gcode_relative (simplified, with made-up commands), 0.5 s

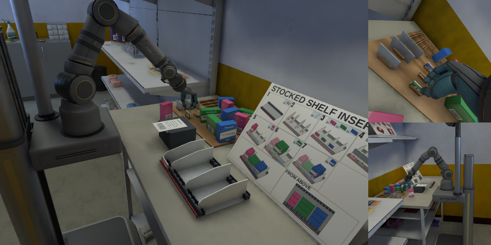R 520 64 61, 0 -1 -100, 100 0 0, 14, tips 13 26 105, 18 52 106, 4 53 105. Base. Camera 45 -867 495, 40 81 -44, 90 -43 3

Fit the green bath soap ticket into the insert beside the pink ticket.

G91 G1 X-0.1 Y-0.3 Z-16.3 A0.3 B0.3 C-0.3 S0.0
M100 (thumb) 0.0 8.3 0.1
M100 (index) 0.1 -9.6 0.2
M100 (middle) 0.0 -7.2 0.1
